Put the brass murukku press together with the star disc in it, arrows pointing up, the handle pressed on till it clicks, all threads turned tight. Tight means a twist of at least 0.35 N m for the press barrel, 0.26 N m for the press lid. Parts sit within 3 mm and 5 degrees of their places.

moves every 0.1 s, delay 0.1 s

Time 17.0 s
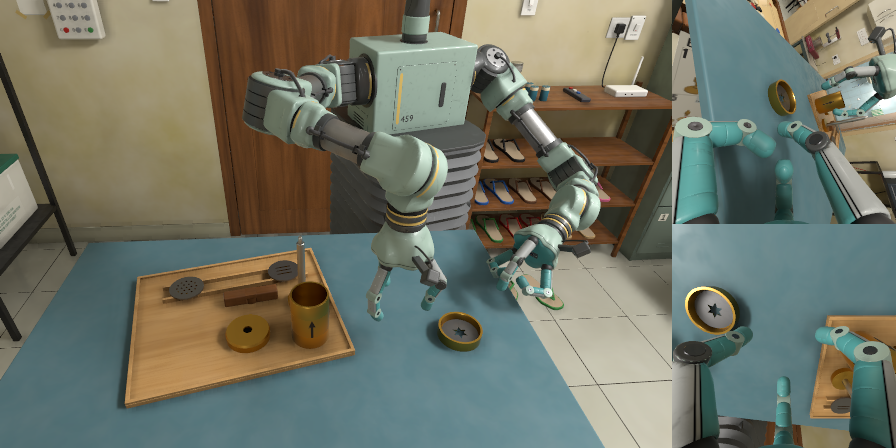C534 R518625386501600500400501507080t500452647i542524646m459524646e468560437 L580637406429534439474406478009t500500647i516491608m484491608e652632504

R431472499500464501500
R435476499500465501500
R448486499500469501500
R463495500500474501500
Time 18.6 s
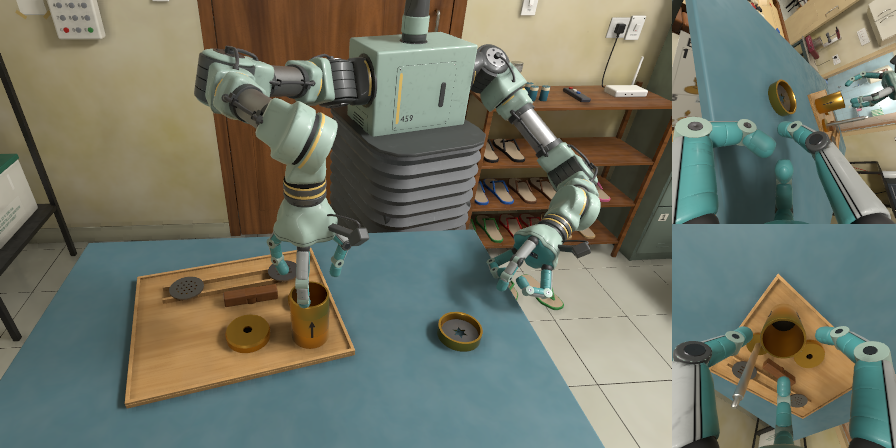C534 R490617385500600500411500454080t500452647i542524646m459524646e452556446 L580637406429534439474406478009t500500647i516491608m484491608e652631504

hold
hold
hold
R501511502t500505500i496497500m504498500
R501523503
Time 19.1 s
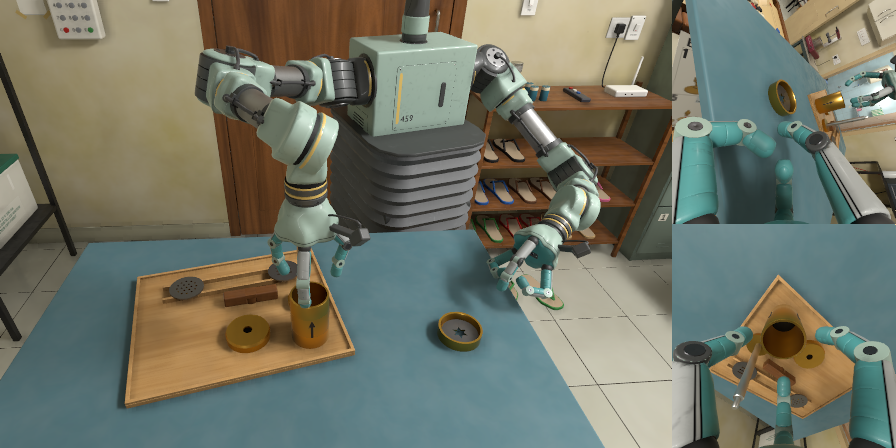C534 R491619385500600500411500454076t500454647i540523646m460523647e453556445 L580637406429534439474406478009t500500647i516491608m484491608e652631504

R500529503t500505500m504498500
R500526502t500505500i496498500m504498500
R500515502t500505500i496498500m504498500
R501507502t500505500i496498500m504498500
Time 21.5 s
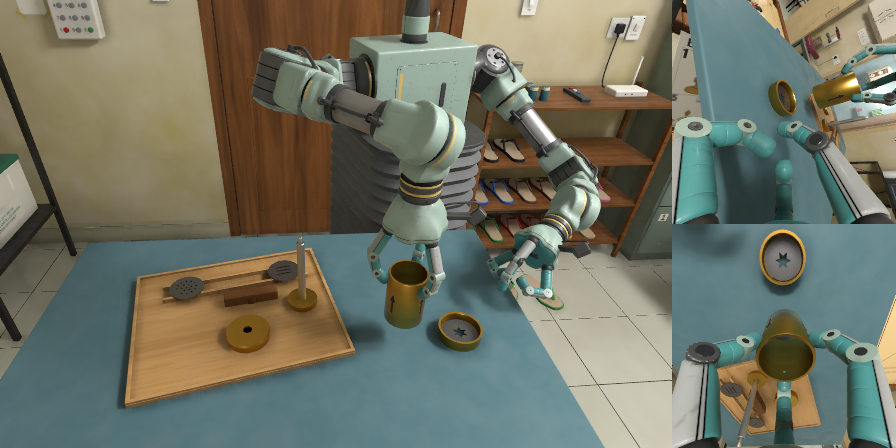C534 R537617387500600501460500408057t500464646i533520646m469518646e484553434 L580637406429534439474406478009t500500647i516491608m484491608e652631504

R564509505499468499500
R549509504500472500500
R531507503500480500500
hold
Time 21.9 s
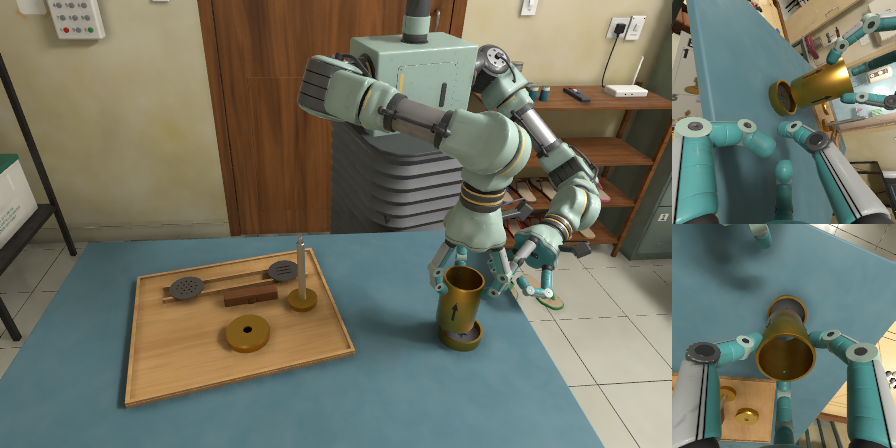C534 R556621388499600501495500400057t500464646i533520646m469518646e500555432 L580637406429534439474406478009t500500647i516491608m484491608e652631504

hold
hold
hold
hold
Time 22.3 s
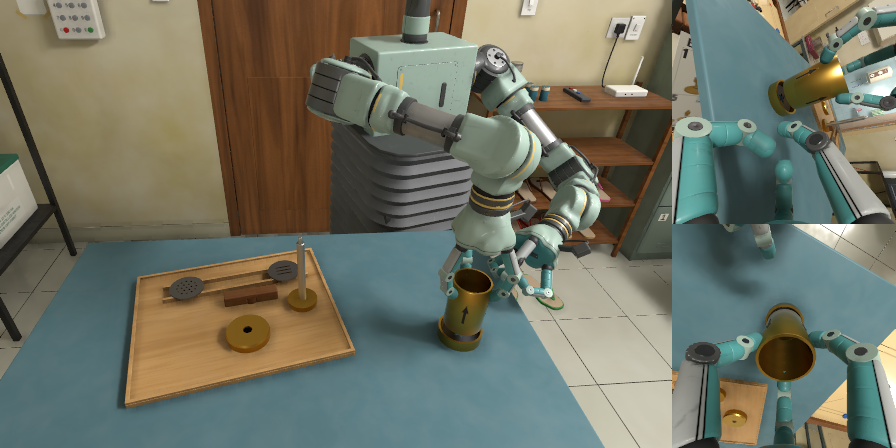C534 R556622388500600500497500400057t500464646i533520646m469518646e501556432 L580637406429534439474406478009t500500647i516491608m484491608e652631504

hold
hold
hold
Ri461476477m538479478
R499497502
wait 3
R499501501
R499505501
R499509501
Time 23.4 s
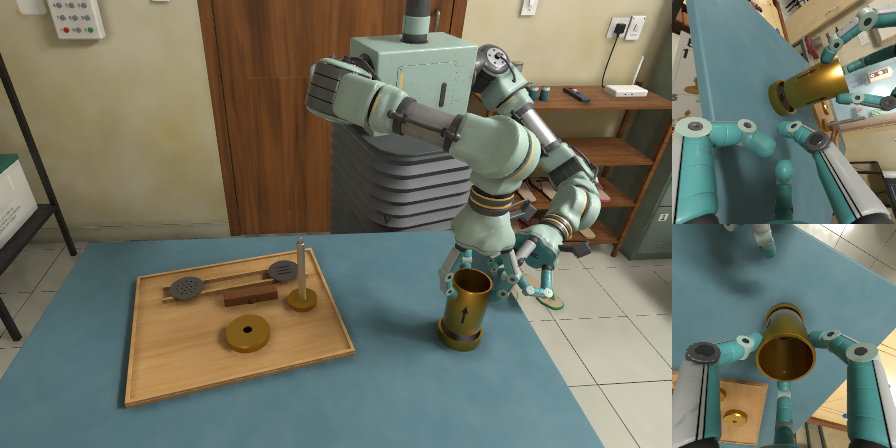C534 R556622388500600500497500400057t500464646i533520646m469518646e501556432 L580637406429534439474406478009t500500647i516491608m484491608e652631504

R499509502
R499509502
R500508502500502500500
R500505502500513500500
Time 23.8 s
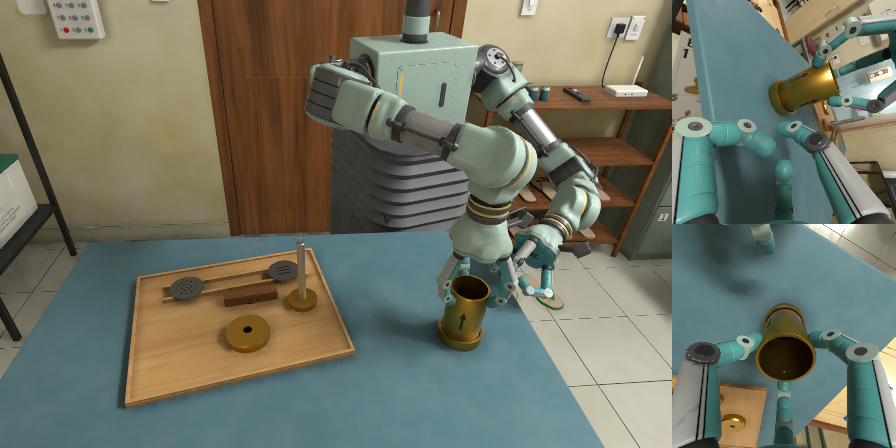C534 R556626388500600500497500400057t500464646i533520646m469518646e501559431 L580637406429534439474406478009t500500647i516491608m484491608e652631504

R500501502500528500500
R500499502499547500500i460477477m538480478
R500499502500560500500
R500499501500568500500
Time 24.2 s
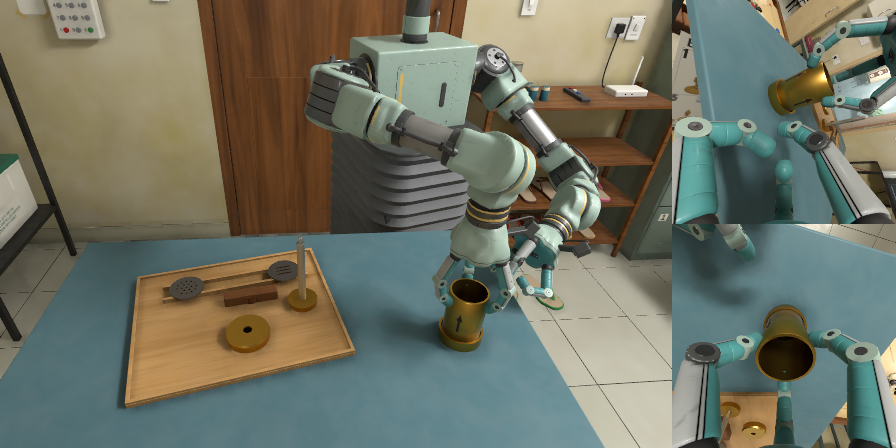C534 R556627388500600500454500411057t500465646i534520646m470518646e500560431 L580637406429534439474406478009t500500647i516491608m484491608e652631504

R501499501500571500500
R501499501500572500500
R501499501500572500500
R500499500500572500500
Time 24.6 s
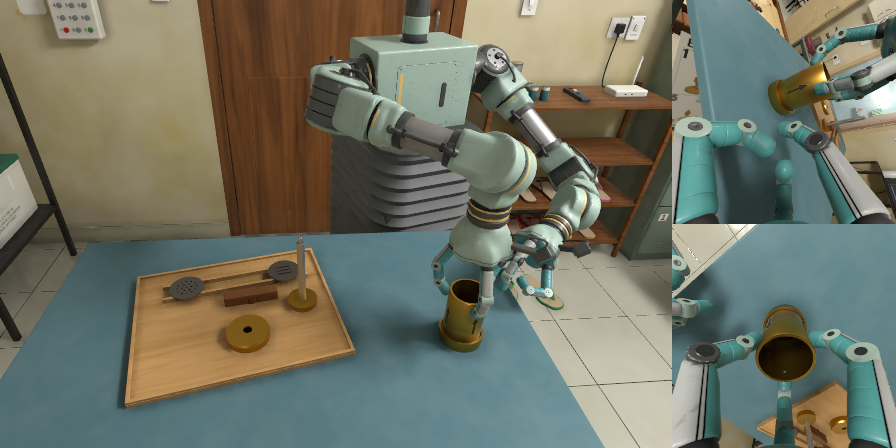C534 R557627388500600500407500464057t500465646i534520646m470518646e501561431 L580637406429534439474406478009t500500647i516491608m484491608e652631504

R500499500500571500500i460478478
R500499500500571500500
R499499501500571500500
R499499501500572500500
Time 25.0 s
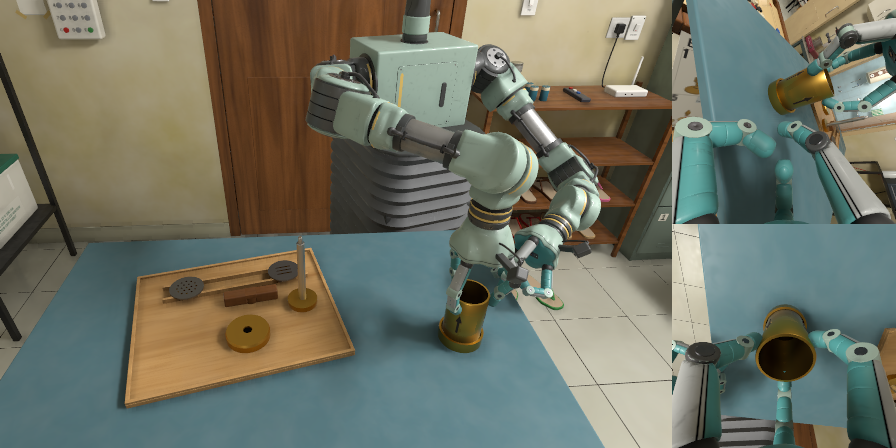C534 R557627387500600500416500554057t500465646i533520646m470518646e501562431 L580637406429534439474406478009t500500647i516491608m484491608e652631504

R499499501500572500500
R499499501500572500500
R499499501500572500500
R499499501500572500500
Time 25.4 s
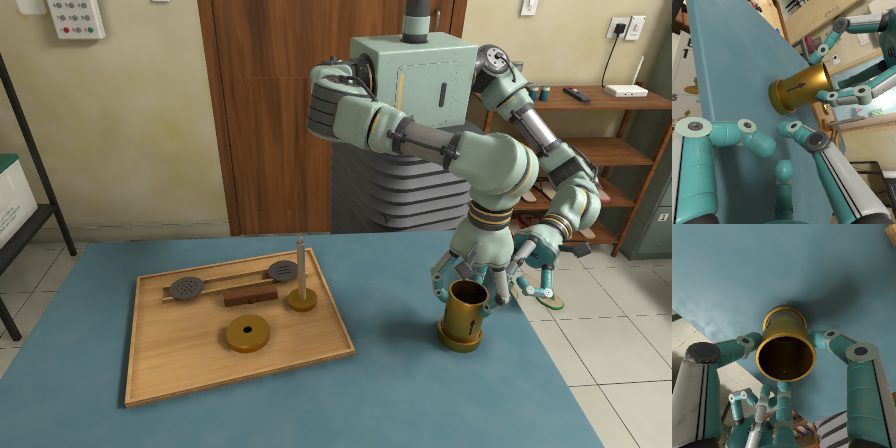C534 R557627387500600500473500596057t500465646i533520646m470518646e501564430 L580637406429534439474406478009t500500647i516491608m484491608e652632504

R499499501500572500500
R498499501500572500500
R498499501500572500500
R498499502500571500500
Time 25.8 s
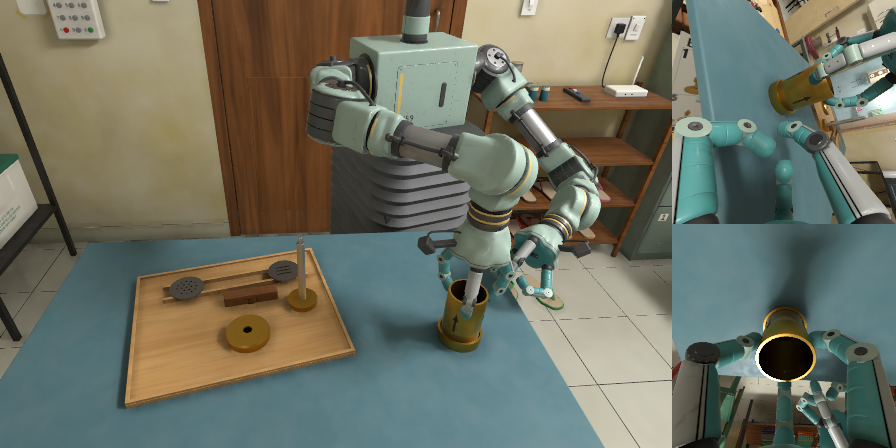C534 R556627387500600500553500585057t500465646i533520646m470518646e500566430 L580637406429534439474406478009t500500647i516491608m484491608e652632504

R498499502500571500500
R499499503500571500500
R499500503500572500500
R499500503500572500500
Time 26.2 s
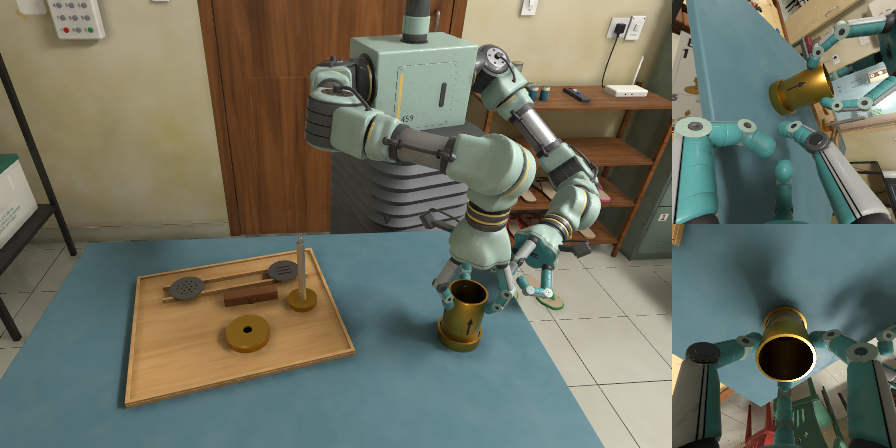C534 R556627387500600500598500518057t500465646i533520646m470518646e499568430 L580637406429534439474406478009t500500647i516491608m484491608e652631504

R500500503500570500500
R500500503500562501500
R500499503500551500500
R500499502500533500500
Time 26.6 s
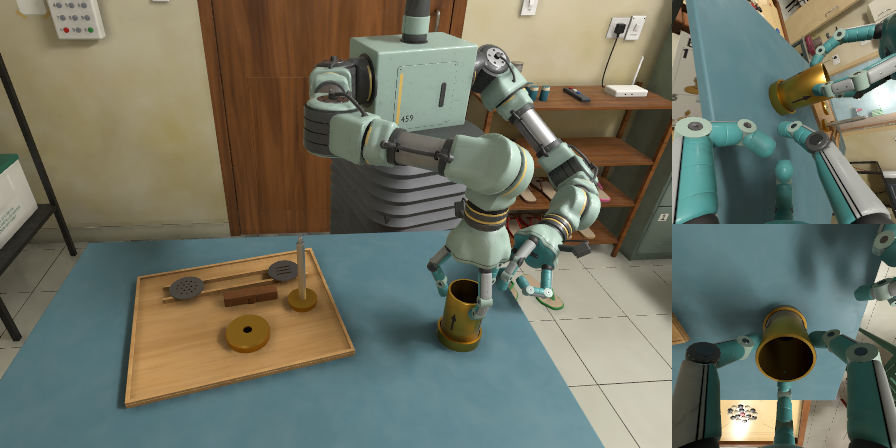C534 R556627387500600500579500438057t500465646i533520646m469518646e499570430 L580637406429534439474406478009t500500647i516491608m484491608e652631504

R500499502500517500500
hold
hold
hold
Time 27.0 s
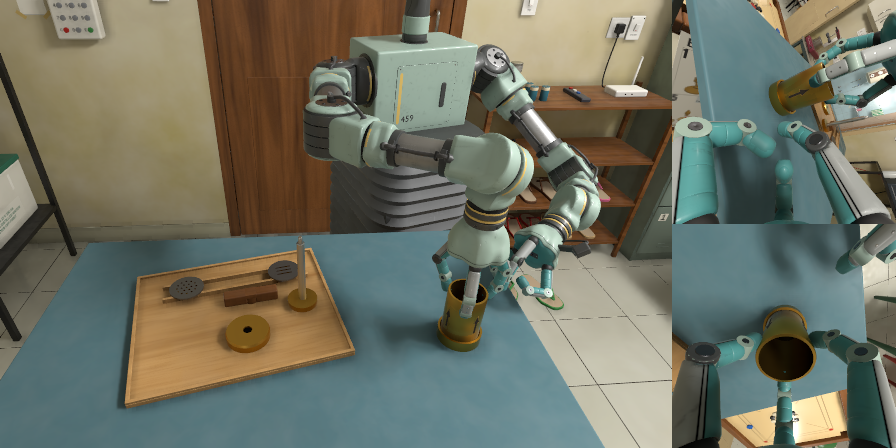C534 R556627388500600500569500427057t500465646i533520646m469518646e498571429 L580637406429534439474406478009t500500647i516491608m484491608e652631504

Rt500524491i468482485m530485486
R501498501t500508498i488493497m511494497
Rt500499500i501500500m499500500
R501498501500498500500t500498500i502501500m498501500
R501498501500486500500t500498500i502502500m498502500
R500499501500471500500t500497500i503502500m497502500
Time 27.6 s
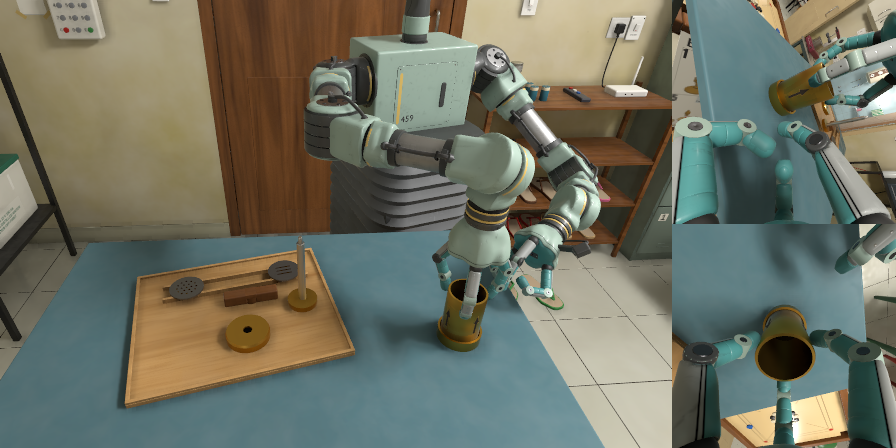C534 R556627387500600500574500433064t500461646i536521646m466520646e499571430 L580637406429534439474406478009t500500647i516491608m484491608e652631504

R500499501500453500500t500495500i504502500m494504500
R500499501499440500500t500494500i503501500
R500498501500432500500t500496500m496502500
R500498501500429500500
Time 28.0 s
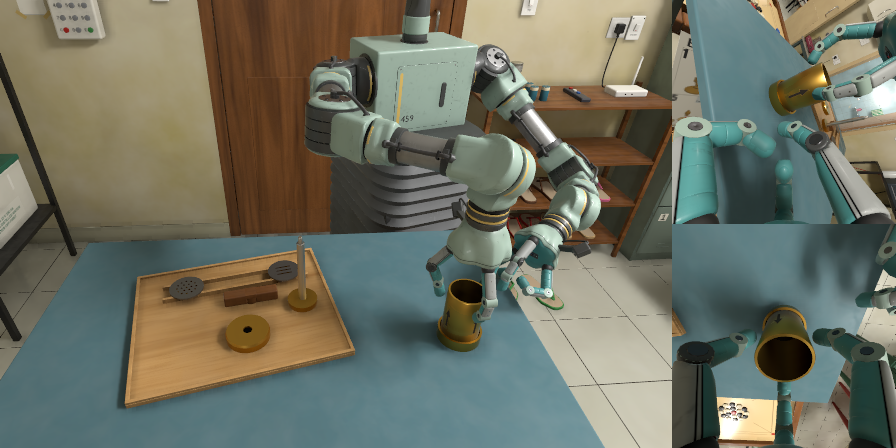C534 R556627387500600500600500495073t500455646i539523646m461523646e499569430 L580637406429534439474406478009t500500647i516491608m484491608e652631504

R500498502500428500500
R500498502500427500500
R500498502500427500500t500500501
R499499501500428500500
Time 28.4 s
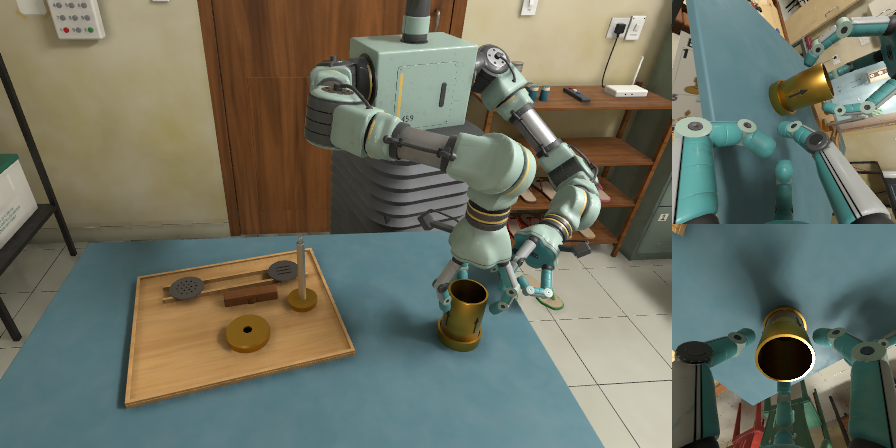C534 R556627387500600500570500571074t500455646i539523646m461522646e500566430 L580637406429534439474406478009t500500647i516491608m484491608e652631504

R499499501500428500500
R499498501500428499500
R500498501500428500500
R500499502500428500500
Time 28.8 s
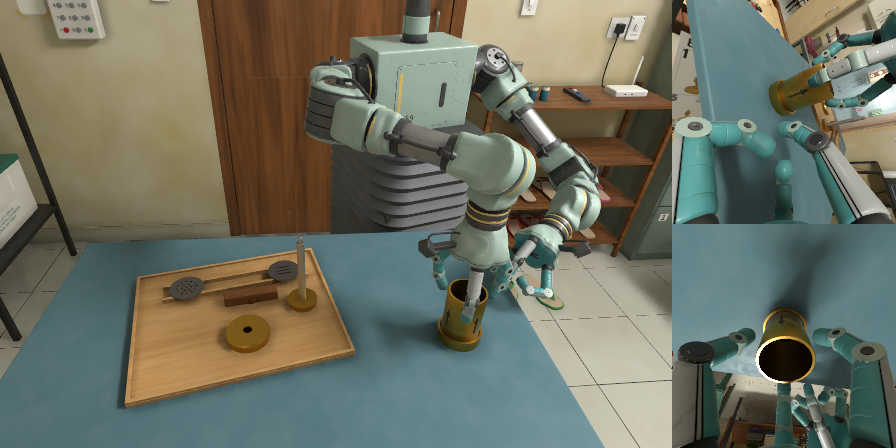C534 R556627387500600500504500600074t500455647i539523646m461522646e500564430 L580637406429534439474406478009t500500647i516491608m484491608e652631504

R500499501500428500500
R500498502500428500500
R499498501500428500500
R499498502500427499500
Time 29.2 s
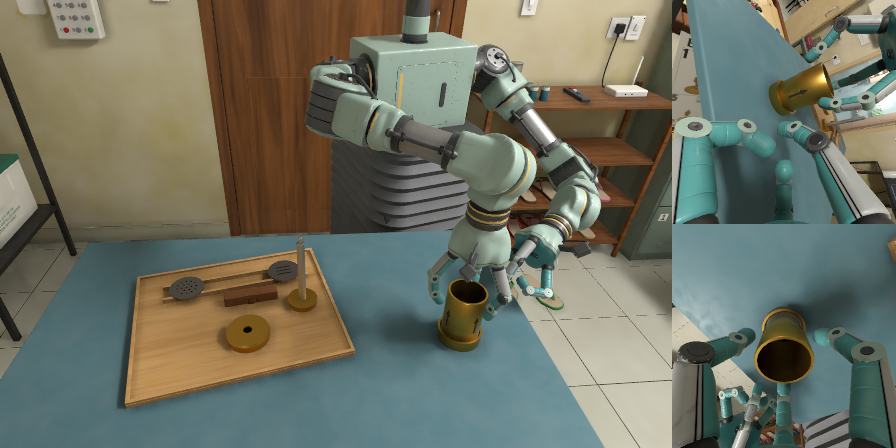C534 R556627387500600500429500570074t500455647i539523646m461522646e500562431 L580637406429534439474406478009t500500647i516491608m484491608e652631504

R499499501500427500500
R500499502500428500500
R500499501500428500500
R500498502500429500500t500504500i497498501m503498501
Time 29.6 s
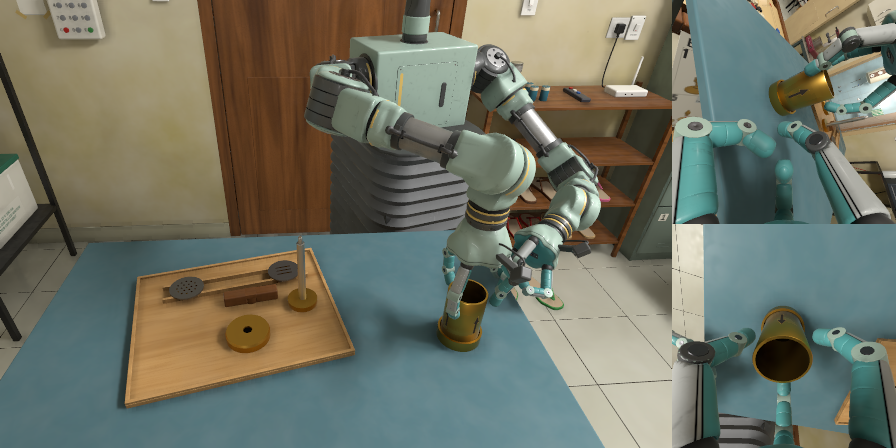C534 R556627387500600500400500493074t500455647i539523646m461522646e501560431 L580637406429534439474406478009t500500647i516491608m484491608e652631504

R500498501500437500500t500505500i496497501m504498501
R500498501500448500500t500505499i496497500
R499499501500467500500t500506500i495497500m504497500
Rt500501500i495497500m505497500
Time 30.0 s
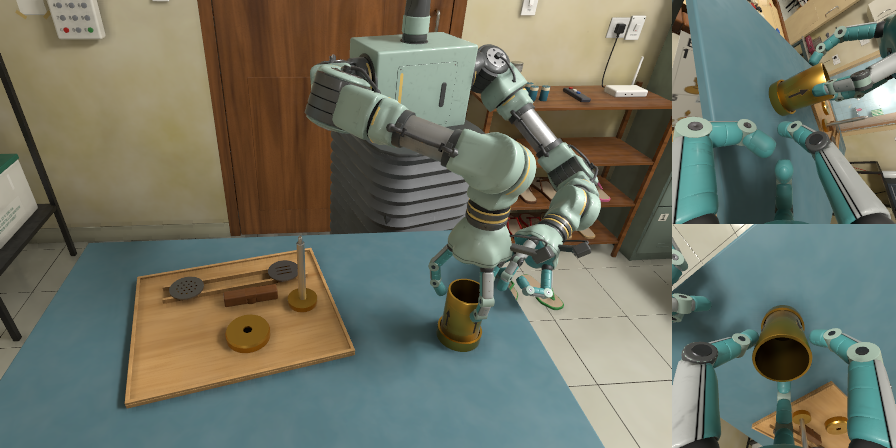C534 R556627387500600500424500435064t500460647i535520647m465520647e501559431 L580637406429534439474406478009t500500647i516491608m484491608e652631504

R499499502i495497500m505497500
R499499501500501500500i495497500m501500500
R499501501500513500500t500509498i491495497m509496497
R500503502500528500500t500522493i476487490m524487490
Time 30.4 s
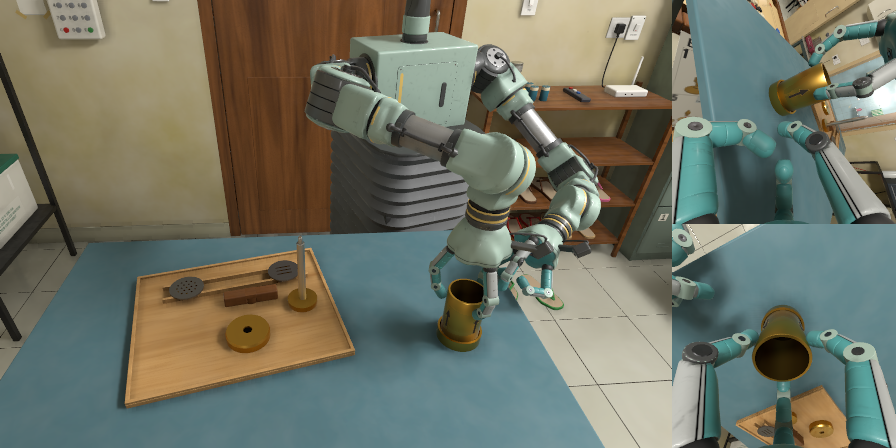C534 R556627387500600500422500437060t500460647i532517647m467519647e501559431 L580637406429534439474406478009t500500647i516491608m484491608e652631504

R500503502500545500500t500533487i464480480m537479480
R500502502500558500500t500535486i461479477m539476478
R499501501500566500500t500533487
R499501501500569500500i461480477
